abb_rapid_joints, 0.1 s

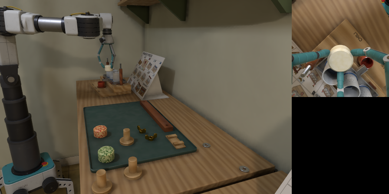R joints 86 48 -80 112 90 -98 -30, 548 -199 195, 0 0 -100, -8 100 0, 49, tips 0 -31 199, 27 16 199, -27 16 199. Torso joints 430. Base. Camera -89 -1382 426, 60 74 -32, 78 -63 1
MoveAbsJ [86.3,48.0,-80.2,112.5,89.7,-97.7,-30.5], vmax, fine, tool0;
g_MoveTo 49.3;
Set_thumb [0.0,-31.1,198.7];
Set_index [26.8,15.5,199.4];
Set_middle [-26.9,15.6,199.4];
Set_torso [429.9];
Set_base [0.0,0.0,0.0];

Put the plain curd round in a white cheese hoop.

MoveAbsJ [88.2,37.7,-81.1,103.8,89.4,-98.0,-29.8], vmax, fine, tool0;
g_MoveTo 34.7;
Set_thumb [0.0,-20.5,195.8];
Set_index [12.2,7.2,195.1];
Set_middle [-12.8,6.9,195.4];
Set_base [0.0,-0.1,0.0];
